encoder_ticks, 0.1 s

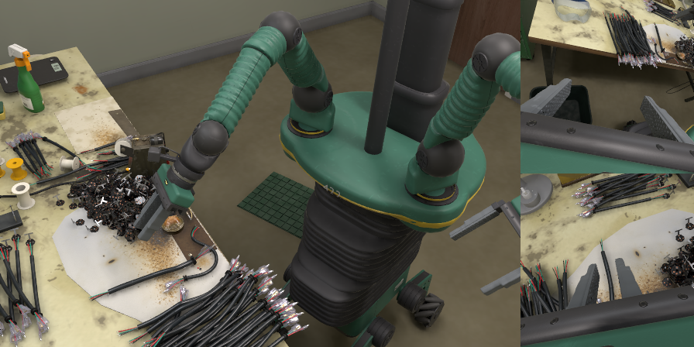R joints -8 28 4 89 137 -36 65, 677 -170 155, 59 -25 -76, -40 -92 0, 28. L joints 63 8 -7 107 46 88 74, 346 419 240, 57 -49 -66, -50 -85 20, 110. Torso joints 469. Base. Camera 1137 602 1061, -56 -51 -65, -68 73 1
1956,2369,2097,3061,3606,1643,2782,28,2760,2137,1972,3264,2569,3044,2887,110,469,0,0,2048

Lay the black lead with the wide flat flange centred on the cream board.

1898,2408,2052,3094,3543,1674,2907,28,2760,2137,1972,3264,2569,3044,2887,110,469,0,0,2048
